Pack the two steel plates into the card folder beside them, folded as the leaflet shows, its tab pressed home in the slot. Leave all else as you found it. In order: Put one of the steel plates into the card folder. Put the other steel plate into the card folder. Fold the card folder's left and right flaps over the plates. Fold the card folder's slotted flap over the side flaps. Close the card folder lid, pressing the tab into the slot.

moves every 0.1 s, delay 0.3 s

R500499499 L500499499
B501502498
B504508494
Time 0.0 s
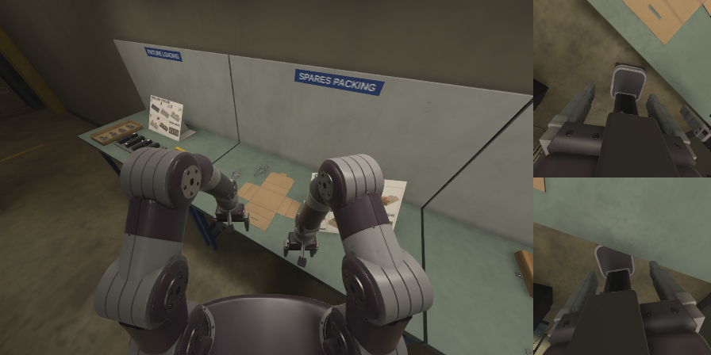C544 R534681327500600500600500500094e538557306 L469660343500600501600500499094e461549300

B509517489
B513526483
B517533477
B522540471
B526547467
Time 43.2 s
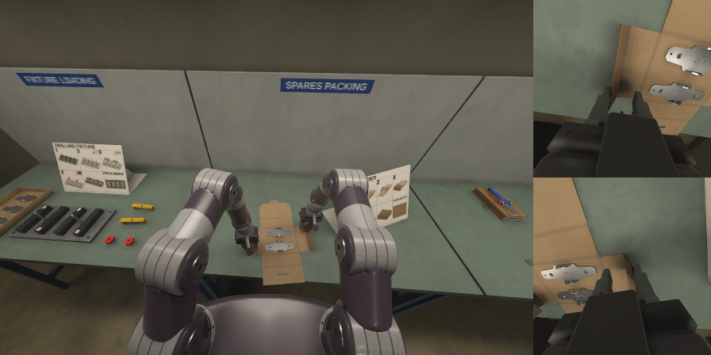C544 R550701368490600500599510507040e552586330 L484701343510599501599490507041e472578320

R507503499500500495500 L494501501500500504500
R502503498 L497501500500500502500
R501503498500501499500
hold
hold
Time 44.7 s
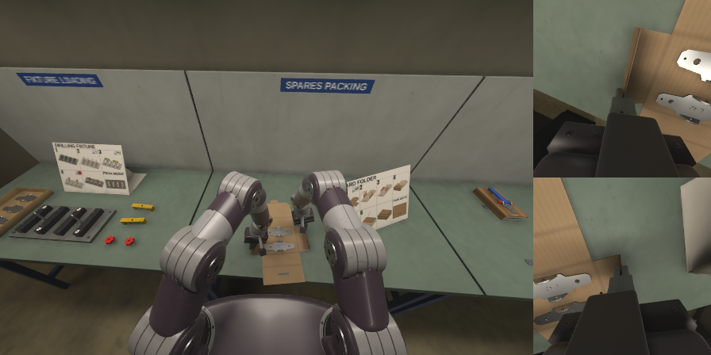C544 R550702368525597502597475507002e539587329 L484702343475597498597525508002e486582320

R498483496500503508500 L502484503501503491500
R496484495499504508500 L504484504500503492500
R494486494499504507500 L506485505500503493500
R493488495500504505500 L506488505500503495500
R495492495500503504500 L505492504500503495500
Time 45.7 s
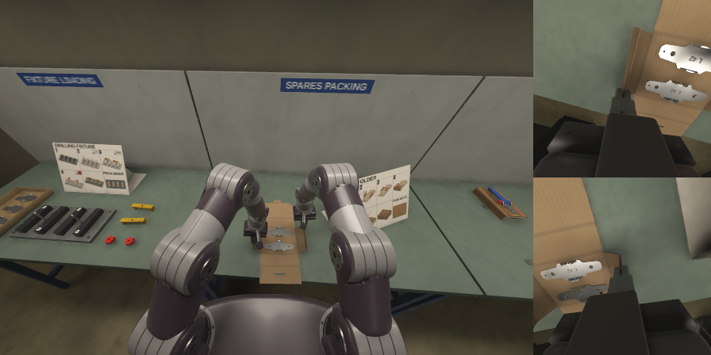C544 R547693365512599500599488499002e543578326 L487692346489599500599511499002e480573319

R503502500500501503540 L496502499500500497540e495501506
R500499499500501500540 L499499498501500499526
R500499498500500500538
hold
R499501500 L500502499
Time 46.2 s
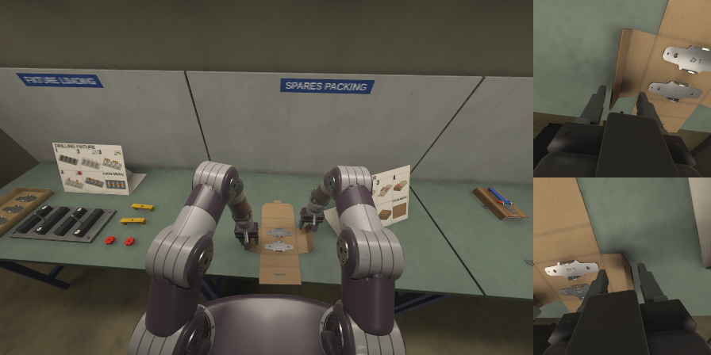C544 R552698365493600500600507499056e552581327 L482697346507600499600493498063e471575323

R495512502 L501512498
R491523503 L501522496
R491524502 L501523496
R492517500 L500517498
R495508499 L500508499
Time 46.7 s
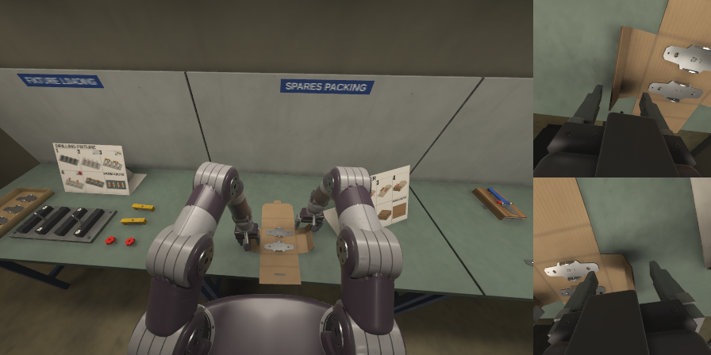C544 R551700365493600500600507499094e552583328 L483699346507600500600493498068e472577324

R498502498
L500499499500500500500
hold
hold
R494502500 L505502499
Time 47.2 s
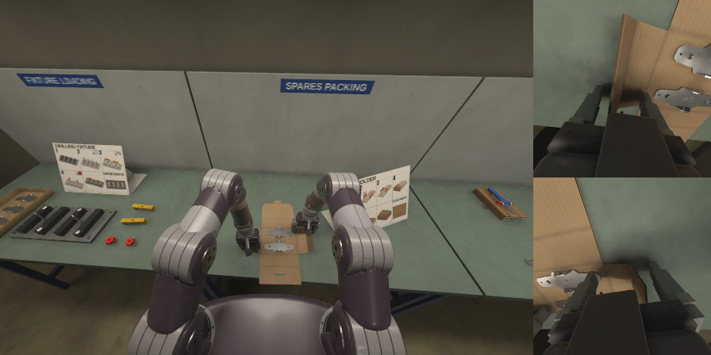C544 R548708366493600500600507499094e550590330 L483707345507600500600493498068e473583326

R487504500 L511504499
R483501500500499501500 L516502499500500498500
R483497499500499503500 L516498499500500496500
R486491499500500504500 L513492499500500494500
R490487498500500503500 L508486499500500493500
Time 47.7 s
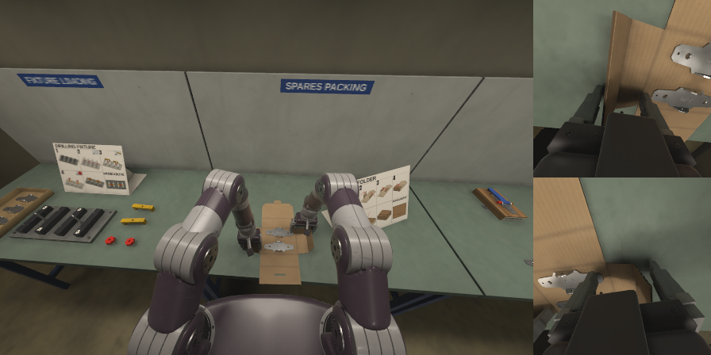C544 R546709366493600500600507499094e549590331 L485708345507600500600493498068e475584326

R491484499 L508481499500500491500
R488483498500500501500 L511479498500500489500
R484483499 L515480498500500487500
R481485499 L518481499499500485500
R477489499 L521485499499500485500
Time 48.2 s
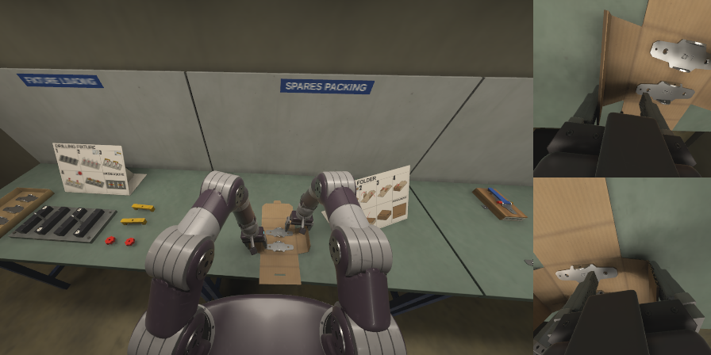C544 R539704366488599500599512499094e546587329 L491703345518598500598482498069e474582322

R475493499 L522489499500500486500
R476498499 L521495499500500487500
R479501499 L519499499500500489500
R486502499 L512500499500500493500
hold
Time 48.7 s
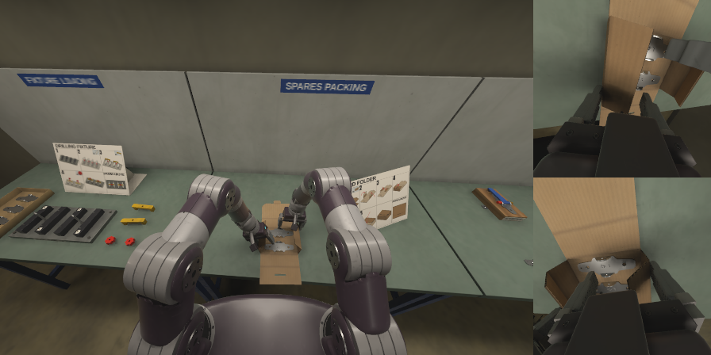C544 R529698366488599500599512499094e540582327 L501695345541591499591459498069e470580317

L503500500
hold
hold
hold
R501500498500494500500 L497498500500494499500
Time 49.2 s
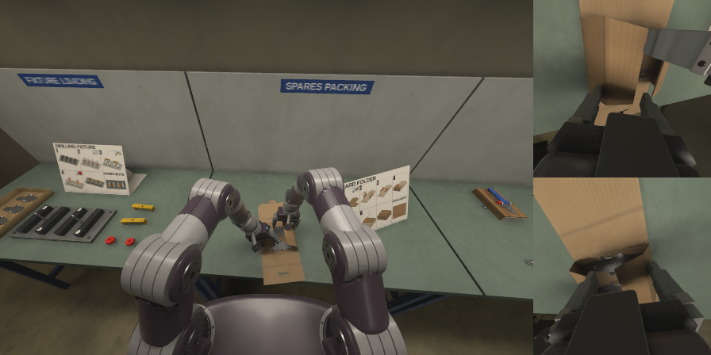C544 R524698367488599501599512499093e536583327 L506695345549587499587451499070e469582316

R502497499500489500500 L493495500500489499500
R499489499500491500500 L497489500501491498500
R493482499 L504483499501497497500
R489486498500499501500 L508486499500500496500
R488496498500500502500 L509495500500500496500
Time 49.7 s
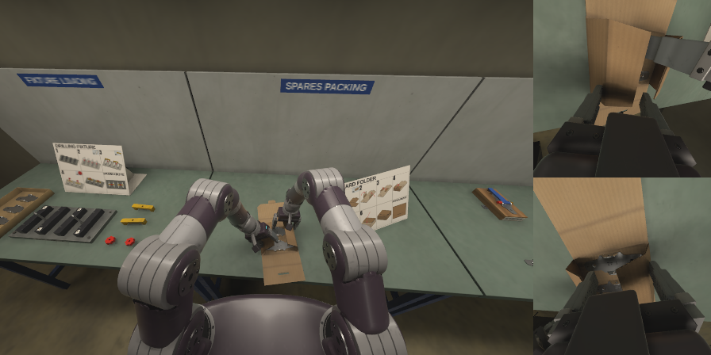C544 R524698367488599499599512506094e537583327 L505694345549587503587450506069e468581315

R490503498 L509501501500500495500
R491505499 L509501500501500495500
R491506498 L508502500501500494500
R492506497 L508502500501501494500
L506502500
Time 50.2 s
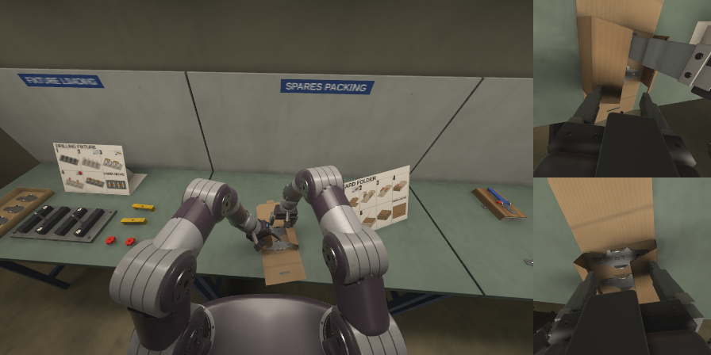C544 R520693367487599499599513510093e535580326 L508689346554584505584446508069e468579313

hold
hold
hold
L503500501
hold
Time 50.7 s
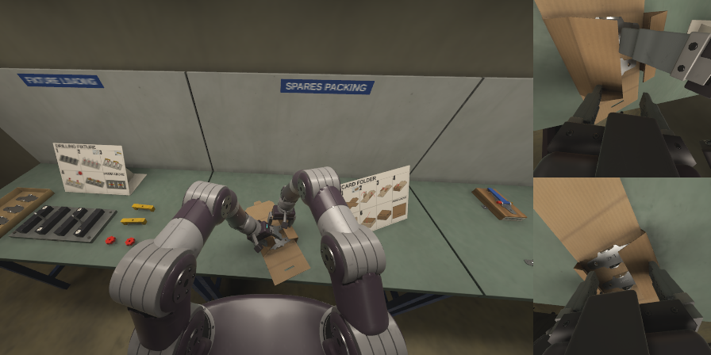C544 R518695367486599500599514510092e533582326 L509690345558581506580441508069e468581313

R499500497499499501500 L499499499500500499500
R500496499499497502500 L493498497500499501500
R505494501499495502500 L486498494500496506500
R512492503500492501500 L480499492499493512504
R515495504500492500500 L480501492498492514500
R515498505500493499500 L484502493498494513503
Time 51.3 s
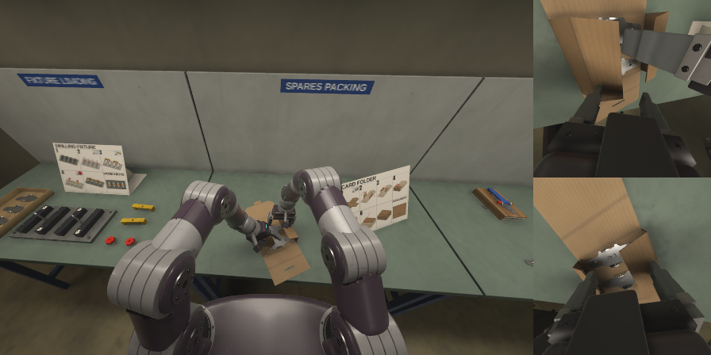C544 R518694367485599498598515512094e534581326 L508689345557582506581443510068e467581313

R513501506500495498500 L486503494498495512500
R513501506501495497500 L486503494497495511510
R514501507501495497500 L486503494497495511500
R514501509502495497500 L487503495497495512509
R514501511502496497500 L489503495497495512500
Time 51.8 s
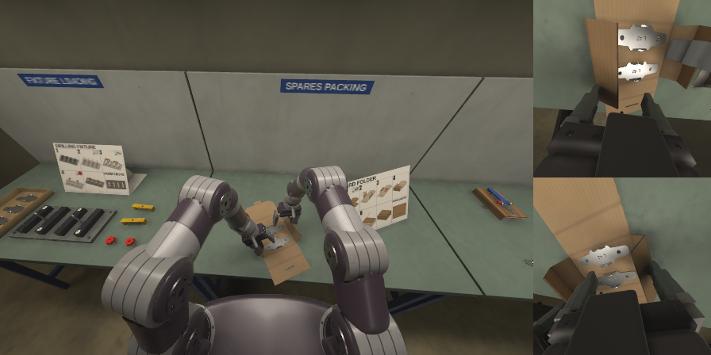C544 R525693370487599496596514524094e538582327 L499690341537593509590462521085e469574310

R514502511501496496500 L490503495496496512500
R512503509501496496500 L489503496496496512500
R510502508502495496500 L489504496497496511500
R509502508502495496500 L489504496497496509500
R508501506502496496500 L490504496497496508500
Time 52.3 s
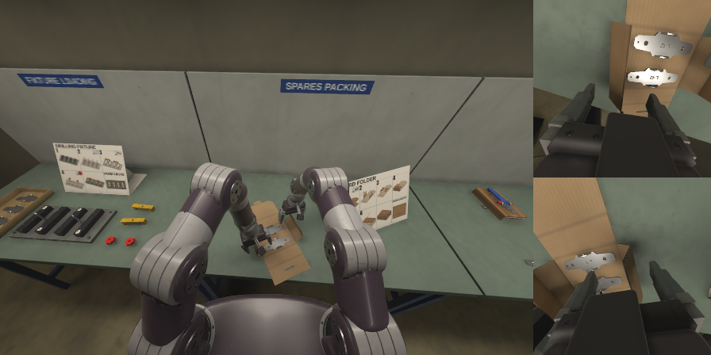C544 R532694375492600497595508531094e540584329 L493692339519598506593481530094e475570315

R505501504502497496500 L493503497498496507500
L496502499499497505500
R500500500
hold
hold
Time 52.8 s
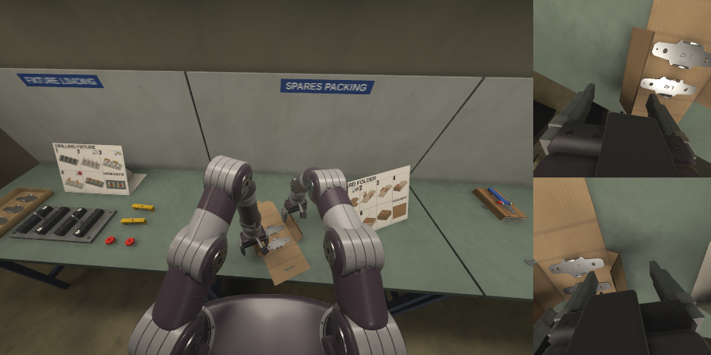C544 R536695379499600500592501539094e541587330 L488694338501600500592499538094e480570321

hold
R499499498502499494461 L501499498498500505461
R498499497504499489460 L501499497496499510460
R497499498505500489460 L501499498496499511460
R498499498504500492466 L500499499497499509465
hold
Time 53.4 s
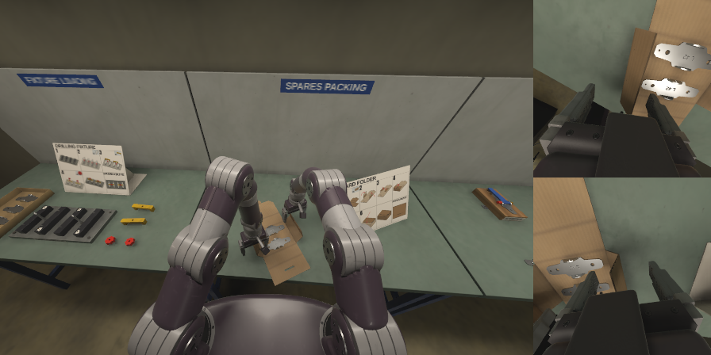C544 R536695379502600501592497539077e539587330 L488694338498600499592502539086e482570321

hold
L500500499
R500499499500500500480 L500500499500501500480
hold
L500499499500500500500
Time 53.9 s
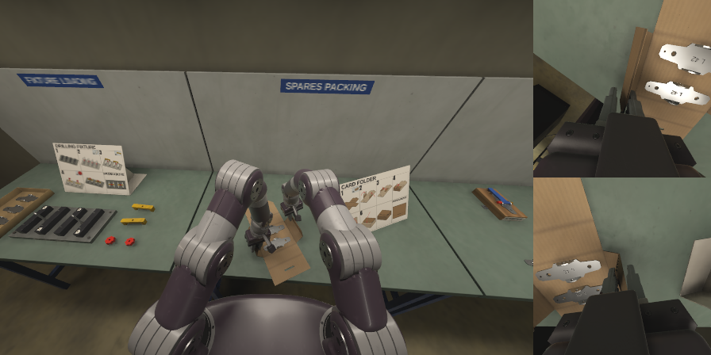C544 R535695378514599506591485539020e535586329 L488694338486599494591515540021e486572320

hold
hold
R501499498500501499500 L499499499500501500500
R502499496500503499500 L499499500500503500500
R505499494500506500500 L498499502500505500500
R507499491500508500500 L498500504500507500500
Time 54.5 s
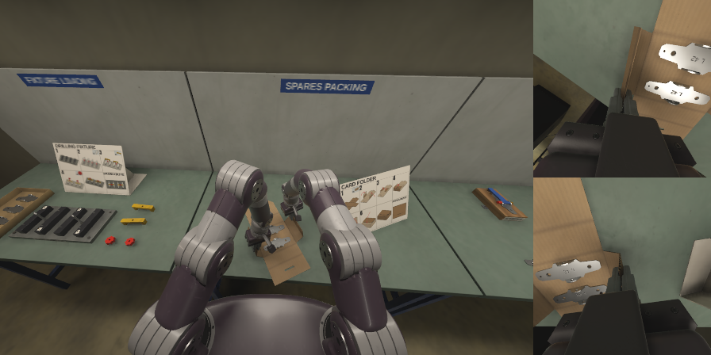C544 R536695378514599506591485539007e535586329 L489694338486599494591516539007e486573320

R510499489500510500500 L497500505500510500500
R511499487500511500500 L497500506500511500500
R511499485500512500500 L498499507500512500500
R511499484500513500500 L498499508500513500500
R511499484500513500500 L498499508500512500500
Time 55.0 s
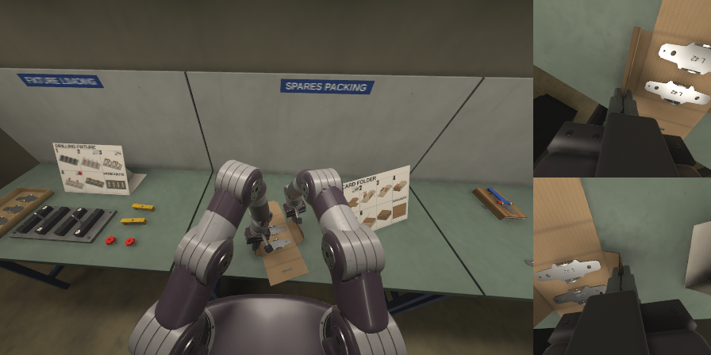C544 R539695375515599504595485527007e536585328 L488694340485599496595516527007e486573320

R510499485500512499500 L499500508500511500500
R508499487500511499500 L500499507500510500500
R506499489499509500500 L500499506500509499500
R504499491499506500500 L499499504500506499500
R503499494499504500540 L499500502500504500540
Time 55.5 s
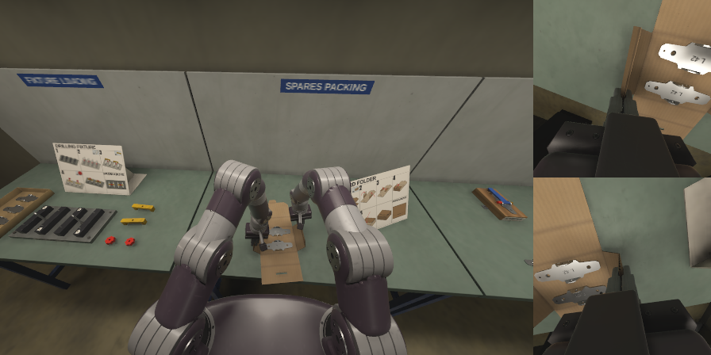C544 R545695367516599502599484505007e539581326 L487694344484599499599516506007e485573321

R501498496499502500540 L500500500500502500540
R500499498499501500540 L500499499500500500540
R500499499500500500540 L500499499500500500526
R500499499500500500540
R500499499500500499514
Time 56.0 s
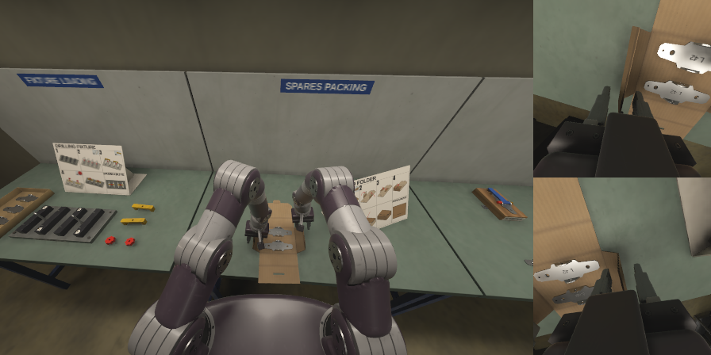C544 R546695364515599500599485498042e541580325 L487694346484599500599516497042e484574322

hold
R499499499500500500500
hold
hold
hold
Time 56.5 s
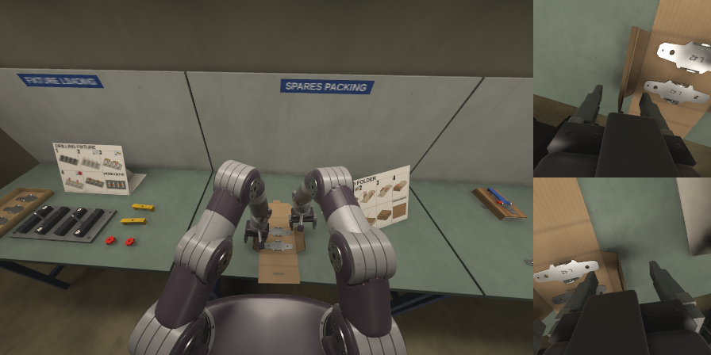C544 R547695364516599499599484497094e540580326 L487694346484599500599516497068e484574322

R492496503500499507500 L502496497500499492500
R484492506500499514500 L505493495500498484500
R479490506501499517500 L509491496500499481500
R478490502501500517500 L512493497500500481500
R479491500500500516500 L513494498499500480500
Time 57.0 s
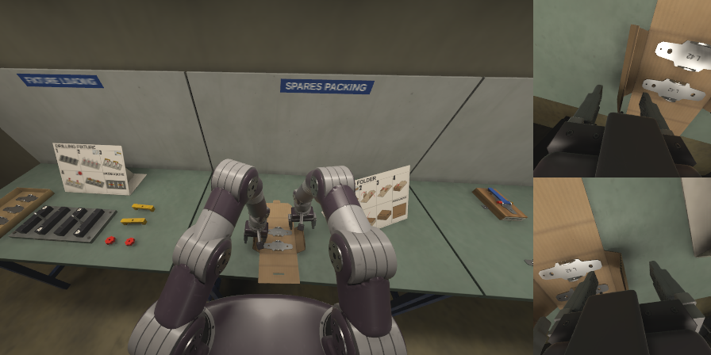C544 R545695365512599499599488498094e541580326 L487694346488599500599512498068e483573322

R479492499500500516500 L514494500499500480500
R479492500501500515500 L516493501500500480500
R478493500501500513500 L518492500501499480500
R478495499500500511500 L519493499500499480500
R478499499500500509500 L519496499500500481500
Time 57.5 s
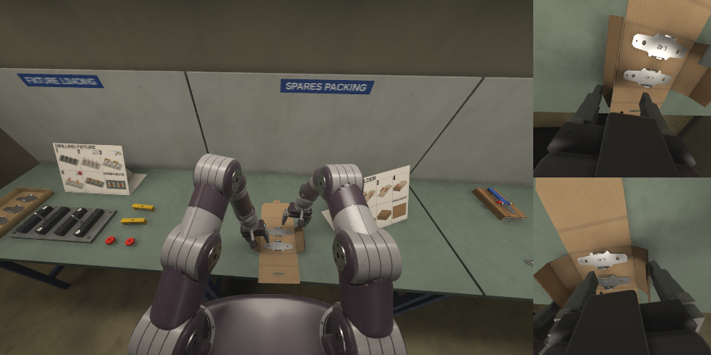C544 R534690367482598500598518498094e545577325 L494690345525597499597475499068e474570323

R479503499 L518499500500500485500
R482507499500500500500 L516501500500500490500
R485510499500500494500 L513503499500500493500
R487511499500500490500 L511503499500500494500
R489510498500500489500 L508503499500500494500
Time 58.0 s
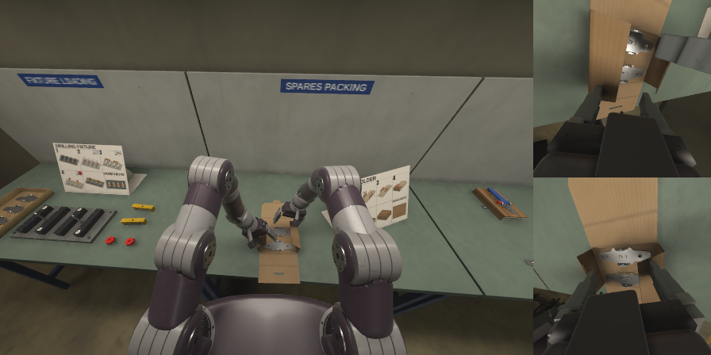C544 R523690367469595501595531499094e544579325 L504688345552586499586448499068e469573326

R492508499500500489500 L506502499500500495500
R495505499500500493500
L501501499
L501501499500500499500
hold
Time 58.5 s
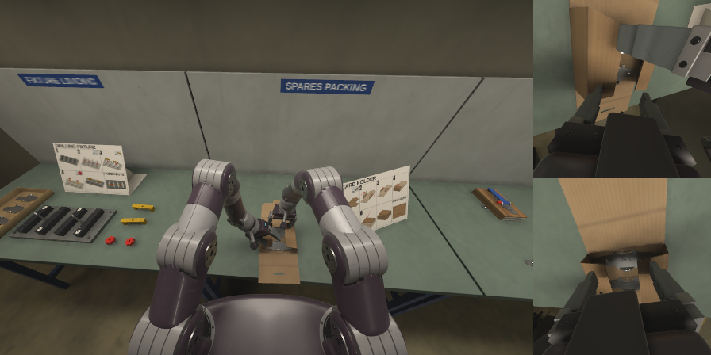C544 R518695367484599501599516499094e535581326 L508690345559581499581441499068e470577328

L500500499
hold
R500500499500500500500
R500503498500500496500
R500506498499500493500
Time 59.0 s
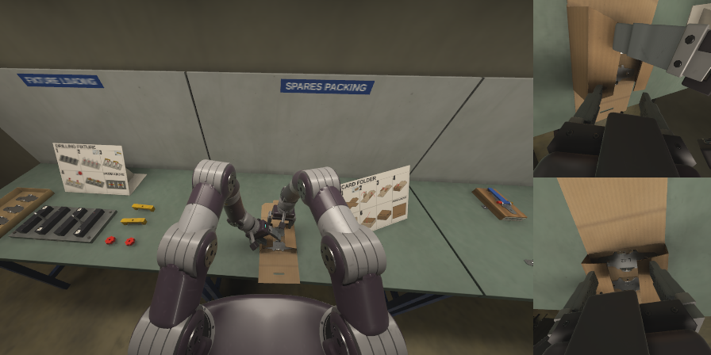C544 R517695367486599501599514499094e533582326 L509690345560580499580440499068e469578328

R500507498499500491500
R500506499500500491500 L499499499500500500480
R500504499500500494500 L496495499
L493490498501501500460
L489485495502503501460
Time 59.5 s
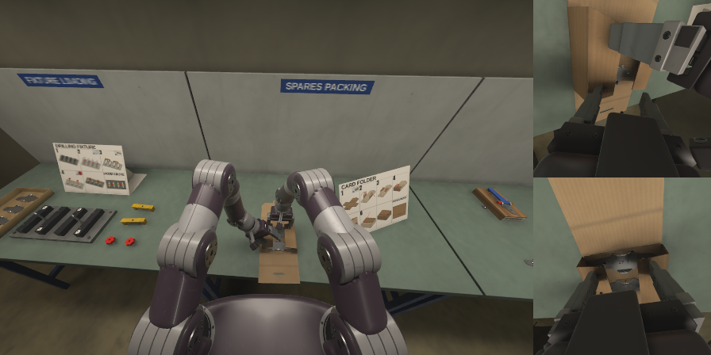C544 R518697367497600500600503499094e530583326 L509690345560580499580440500066e469578328

R501501499 L486483491503506502482
L489489485504510502500
R502500499 L494497480506514503500
L497503477507517504500
L499506476508517504500
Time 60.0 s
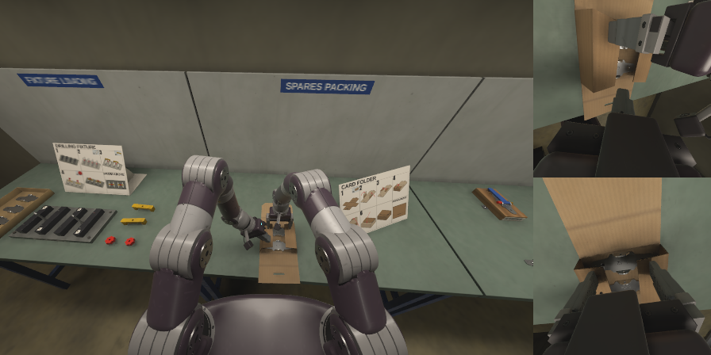C544 R518698367500600500600500499094e528584326 L503684343559581498580441493000e466572326

L500506476508517504500
L500506476507517504500
R500501499 L500506476507517504500
L499507476508517504500
L499506476508517504500
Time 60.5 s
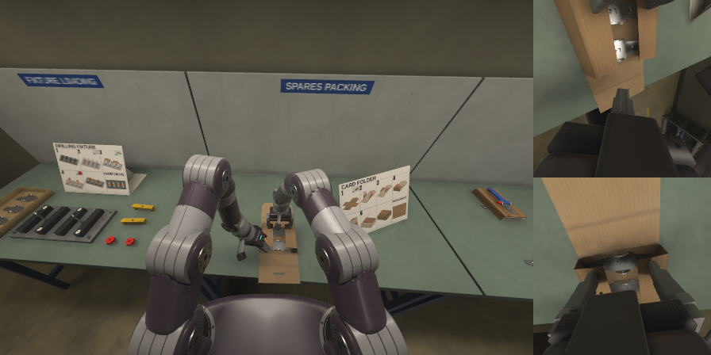C544 R518698367500600500600500499094e529584327 L502686332552585493577449462000e468570323

L499506476507517504500
L499506476507517504500
L499507477508517504500
L499507478508517504500
L500507478508517504500e514503490
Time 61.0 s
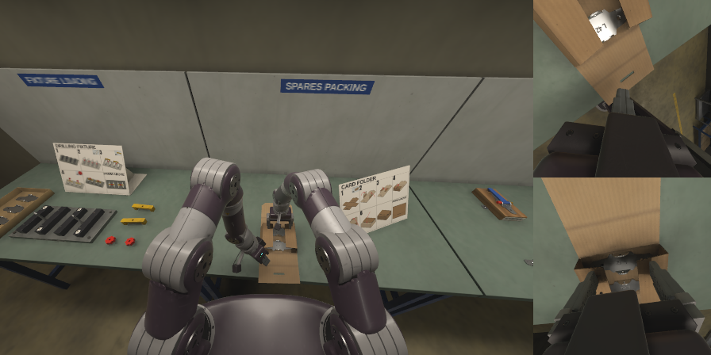C544 R518698367500600500600500499094e528584327 L502690320544589491564462434000e474570320

L500508480508517504500
L499509481508517504500
L499510483507517503500
L498511485507517503500
L498513489508517504500
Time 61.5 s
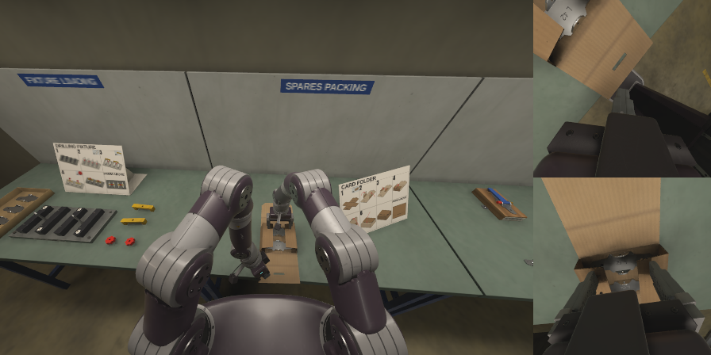C544 R518698367500600500600500499094e528584327 L502694310535593492546475414000e481571314

L499515492508517504500
L499517495508517504500
L498518496508516504500
L498521497506512503500
L498523497504508502500
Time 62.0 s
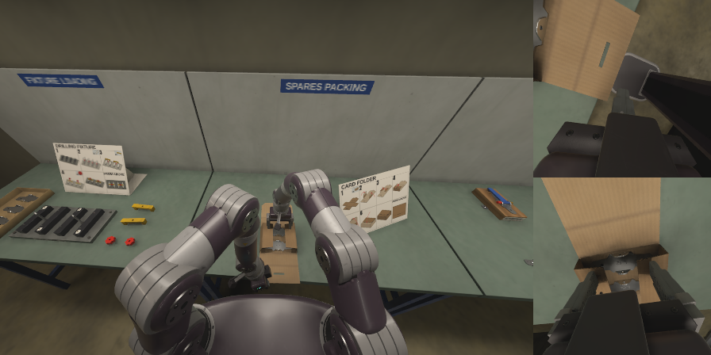C544 R518698367500600500600500499094e528584327 L501701304527596496515492402000e484576304

L499520498502504501500
L500514499
L500508499
hold
hold
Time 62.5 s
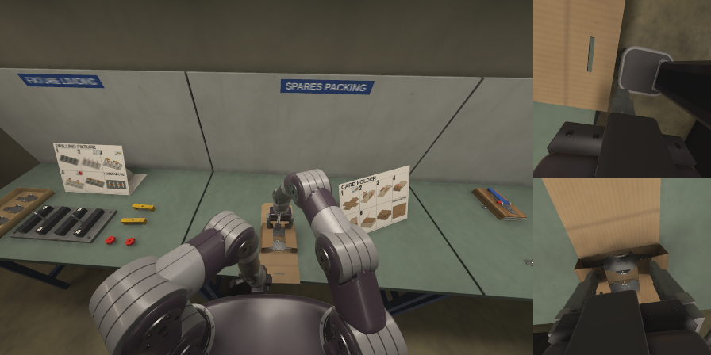C544 R518698367500600500600500499094e529584327 L501712303523597499499500400000e481587295

hold
hold
L500499504
L499499508500501500500
L499500508
L500500505e498501502
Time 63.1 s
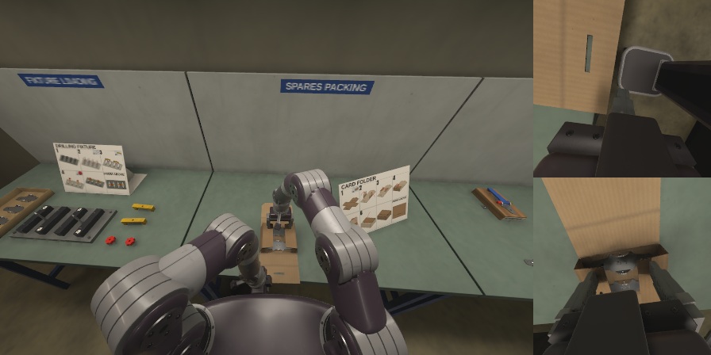C544 R518698367500600500600500499094e528584327 L501714303523597499499500400000e481589295

L501498503e498500499
L501496501
L501494501501500499500
R500501498500500500500 L501492502501500498500
L501488502500500497500
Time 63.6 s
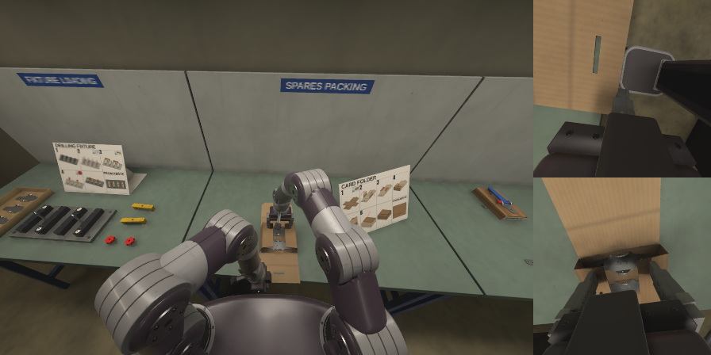C544 R518697368500600500600500499094e529584327 L501713306522597499498499400000e481589297

R500501498 L501485502500500497500
L501481504500500496500
L501478506501500495500e489483497
L501474509501500494500e484481494
Re500501501 L501472512500500494500e485480496
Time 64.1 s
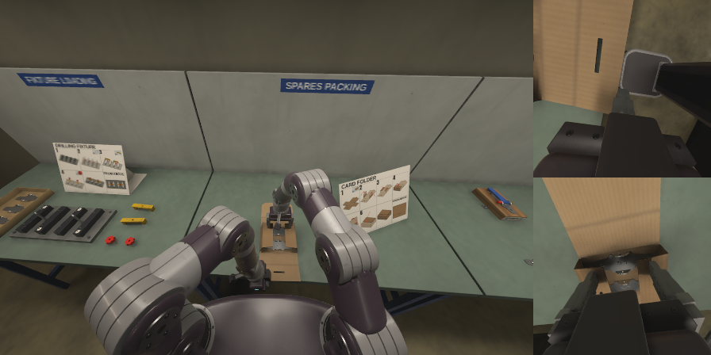C544 R518697368500600500600500499094e528584327 L501708306526597499498499400000e479585297

L501471517500500493500
L502471522500500493500
R500501498 L502473527500500492500
R499501498 L502476531500500492500
L502481534501499493500
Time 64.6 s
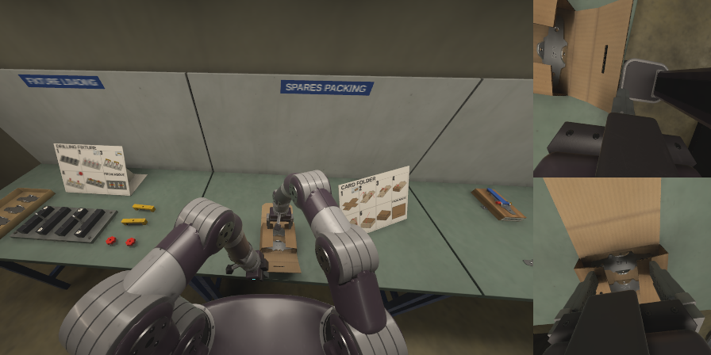C544 R518698368500600501600500499094e528585327 L501697311535594499498499400000e472577296

L502486535501499494500
L502492534
R499501498 L502495532501500497500
L501498528
L501500524500499498500
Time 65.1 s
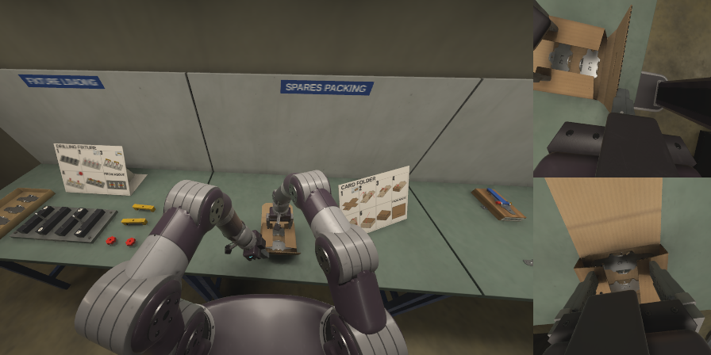C544 R518698368500600501600500499094e528585327 L501685328547588498498499400000e467570303

L501504517500499498500
L501507511
L500512505
L500517503
L501515505
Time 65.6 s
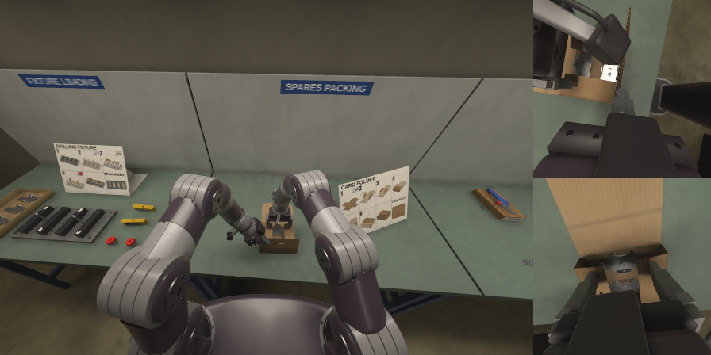C544 R517698368500600501600500499094e528585327 L501684340550587498497500400000e465573310

L501514505
L501514505
L500515504
L500515502
R500501498 L500514499
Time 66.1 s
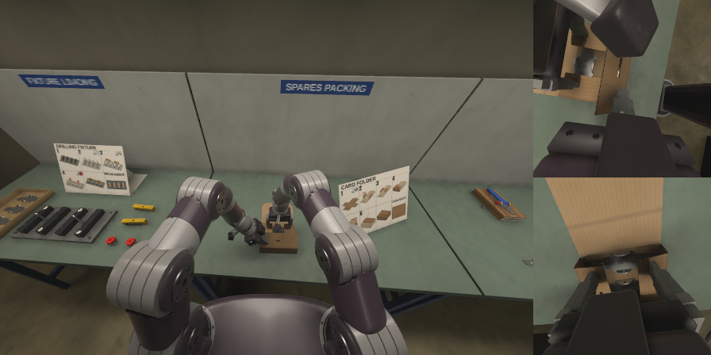C544 R517698368500600501600500499094e528585327 L502689343550586499498500400000e466578314

L500509497
L500505497
hold
hold
hold
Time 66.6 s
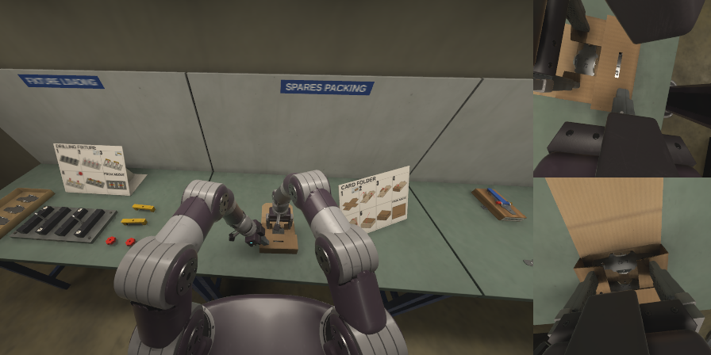C544 R517698367500600500600500499094e528585326 L502695344551586499498500400000e466583316

R501501497 L501503497 B501500501
R503501495 L502503495 B503501502
R505501492500501500500 L504503492500501501500 B505501504
R507501489 L506503490 B507501506
R509501487499502500500 L507503488499502500500 B510502507
R510501484499502500500 L509503486499502500500 B512503509
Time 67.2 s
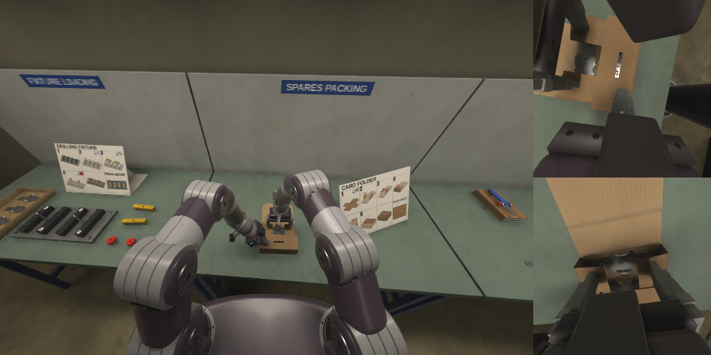C544 R518698367500600501600500498094e528585326 L502695344550586499498500400000e466583316

R511501483499502500500 L510503484500502500500 B513503510
R512501482499502500500 L510503483500502500500 B515503511
R513501480499502500500 L510503481500503500500 B516503512
R513501480499503500500 L511503481500503501500 B516503512
R513501481 L510503482500503501500 B515503512
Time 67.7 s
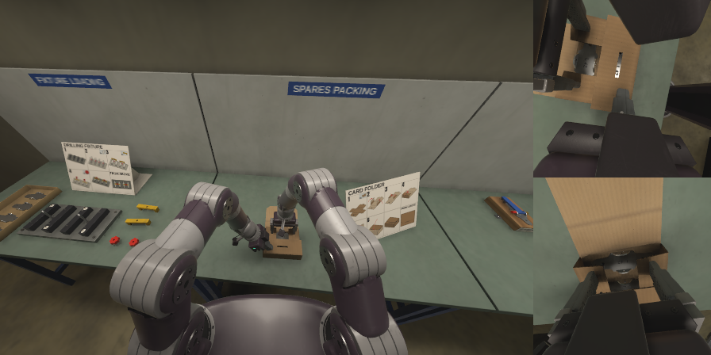C544 R523698360500600501600500495094e531581324 L506695338550586498495500400000e469582312

R512501481500502500500 L510503481 B515503512
R511501482500502500500 L509503483499502500500 B514503511
R510501484499502500500 L508503484499502500500 B513502510
R509501485499502500500 L507503486500502501500 B511502508
R507501488 L505503488500502501500 B509502507
